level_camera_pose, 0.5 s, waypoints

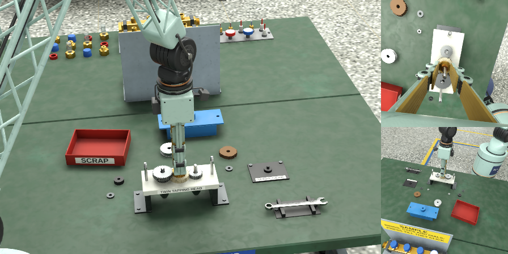R -61 1007 1300, 0 100 0, 11 0 -99, 32. Base. Camera 1137, -2 57 82, 100 3 0
R485752575500600500511500401032 B500500500

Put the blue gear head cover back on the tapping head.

R485742575
